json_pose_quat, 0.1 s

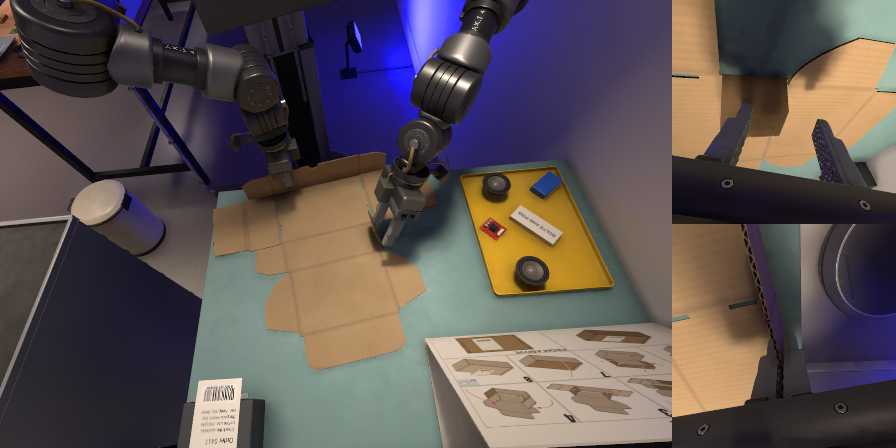R 434 -106 894, 3 1 -100, -100 9 -3, 3. L 652 53 920, 22 -41 -88, 96 -8 28, 58. Base. Camera 944 -91 1522, -49 8 -87, 31 95 -9
{"right": {"position": [0.434, -0.106, 0.894], "rotation": [0.013, -0.673, 0.739, -0.006], "gripper": 0.003}, "left": {"position": [0.652, 0.053, 0.920], "rotation": [0.235, 0.732, 0.637, -0.053], "gripper": 0.058}, "base": [0.000, 0.000, 0.000]}

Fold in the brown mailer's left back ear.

{"right": {"position": [0.434, -0.106, 0.893], "rotation": [0.008, -0.676, 0.737, -0.008], "gripper": 0.000}, "left": {"position": [0.650, 0.023, 0.905], "rotation": [0.187, 0.733, 0.653, 0.000]}}
